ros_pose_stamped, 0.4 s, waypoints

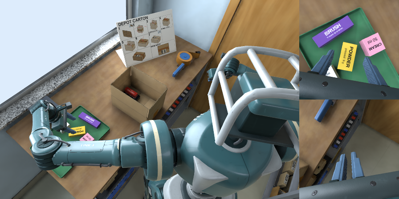R 486 -208 220, 39 -2 -92, -2 -100 2, 12. L 351 547 91, 3 -44 -90, -100 -7 0, 68. Base. Camera -160 312 1038, 55 -16 -82, -15 -98 9
right_pose: {position: {x: 0.4864, y: -0.2075, z: 0.2204}, orientation: {x: 0.979, y: -0.006, z: 0.202, w: 0.011}}
right_gripper: {position: 0.0118}
left_pose: {position: {x: 0.3508, y: 0.5472, z: 0.0910}, orientation: {x: 0.711, y: -0.665, z: 0.168, w: 0.156}}
left_gripper: {position: 0.0679}
base: {forward: 0.0000, left: 0.0000, turn_left: 0.000}

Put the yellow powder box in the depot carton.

right_pose: {position: {x: 0.4866, y: -0.2080, z: 0.2201}, orientation: {x: 0.979, y: -0.006, z: 0.202, w: 0.011}}
left_pose: {position: {x: 0.3514, y: 0.5440, z: 0.0272}, orientation: {x: 0.710, y: -0.666, z: 0.167, w: 0.156}}
base: {forward: 0.0001, left: -0.0002, turn_left: 0.000}
